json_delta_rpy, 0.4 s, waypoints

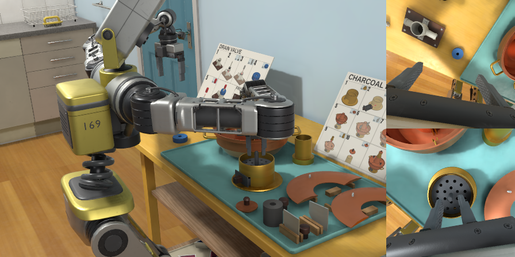R 400 -122 110, 13 23 -97, 86 -50 0, 31. L 337 370 248, 0 0 -100, 31 -95 0, 110. Base. Camera -314 -1312 712, 37 86 -35, 91 -42 -6

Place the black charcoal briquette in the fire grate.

{"right": {"position": {"x": -23.3, "y": -57.8, "z": 29.8}, "rotation": {"roll": -3.1, "pitch": 2.2, "yaw": -0.1}}, "base": {"forward": -0.1, "left": 0.0, "turn_left": 0.0}}
